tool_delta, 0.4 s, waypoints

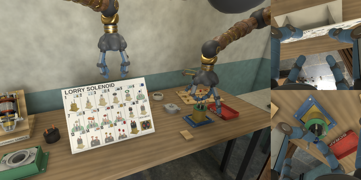R 357 433 754, 0 100 0, 94 0 34, 11, tips 0 -15 163, 132 0 169, 0 15 163, -122 0 174. L -106 240 713, 0 100 0, 62 0 78, 86, tips 0 52 179, 53 0 179, 0 -53 179, -53 0 179. Base. Camera 569, -1 43 90, 100 3 0

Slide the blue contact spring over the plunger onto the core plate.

R500500508500500500489t500502498i500500500m500496498r500500500 L500500500500500500499t500500500i500500500m500500500r500500500 B500500500
